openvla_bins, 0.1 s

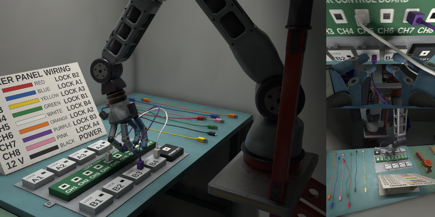R -86 120 1123, 33 94 10, 52 -26 81, 47, tips 18 -31 131, 18 32 130, -18 20 147, -18 -19 147. Base. Camera 533, 1 -95 -31

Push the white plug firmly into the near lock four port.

132 127 134 131 117 128 95 128 128 128 128 128 128 128 128 128 128 128 128 128 128 128
